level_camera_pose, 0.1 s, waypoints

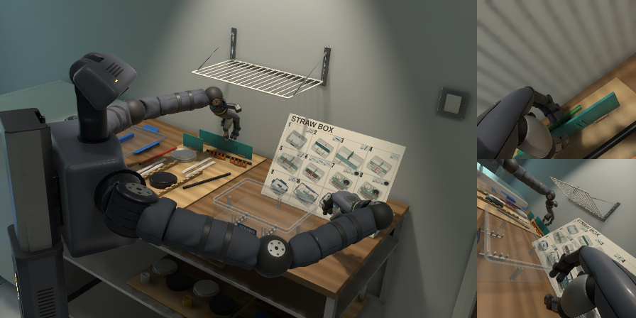R 314 788 1307, -16 87 47, -29 -50 82, 26, tips 15 26 124, 24 67 125, 6 67 125, -10 40 66, -22 39 59. L 17 830 1952, 0 100 0, -58 0 -81, 25, tips 15 -27 124, 24 -67 125, 6 -67 125, -10 -40 66, -21 -39 60. Base. Camera 1705, 3 43 90, 100 -6 0
R578697577484587547471450582026t500500500i500500500m500500500r500500500l500500500 L504708738500600500442500419025t500500500i500500500m500500500r500500500l500500500 B500500500

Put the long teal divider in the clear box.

R579697577483587546471451582026i501501500 L504711738500600501442501418010t500492500i500509500m500509500r499500500
